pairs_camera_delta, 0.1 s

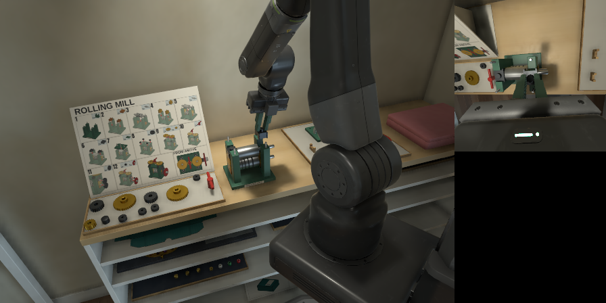R 107 -79 916, -9 70 71, 97 -12 23, 15. Camera 629, -9 -83 -55

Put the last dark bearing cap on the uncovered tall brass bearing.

position x=+2 y=+17 z=+10 rotation rx=+0.3 ry=+0.7 rz=-0.4 grip=-15
